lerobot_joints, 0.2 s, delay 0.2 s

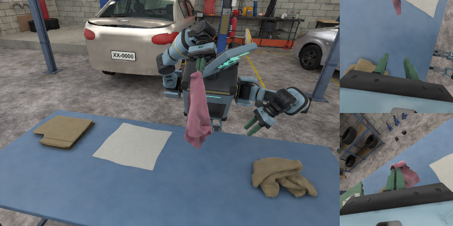R joints 164 4 -70 54 -109 99 69, 613 -42 1306, 76 1 -65, -24 -93 -29, 3. L joints 137 51 -77 91 120 -86 -35, 552 213 1022, 7 -55 -84, -99 -16 2, 42. Torso joints 286. Base. Camera 1420 1 1588, -84 -17 -51, -21 98 2
{"right_j1.pos": 164.0, "right_j2.pos": 4.0, "right_j3.pos": -70.2, "right_j4.pos": 54.1, "right_j5.pos": -109.2, "right_j6.pos": 98.6, "right_j7.pos": 69.0, "right_grip.pos": 2, "left_j1.pos": 136.9, "left_j2.pos": 51.5, "left_j3.pos": -77.2, "left_j4.pos": 91.1, "left_j5.pos": 119.5, "left_j6.pos": -85.7, "left_j7.pos": -34.9, "left_grip.pos": 38, "t1.pos": 286.2, "forward.pos": 0.0, "left.pos": 0.0, "turn_left.pos": 0.0}

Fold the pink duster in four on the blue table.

{"right_j1.pos": 163.1, "right_j2.pos": 4.5, "right_j3.pos": -69.1, "right_j4.pos": 55.7, "right_j5.pos": -110.8, "right_j6.pos": 99.2, "right_j7.pos": 86.9, "right_grip.pos": 0, "left_j1.pos": 135.0, "left_j2.pos": 50.2, "left_j3.pos": -76.7, "left_j4.pos": 86.2, "left_j5.pos": 123.5, "left_j6.pos": -85.9, "left_j7.pos": -44.1, "left_grip.pos": 36, "t1.pos": 287.4, "forward.pos": 0.0, "left.pos": -0.1, "turn_left.pos": 0.0}
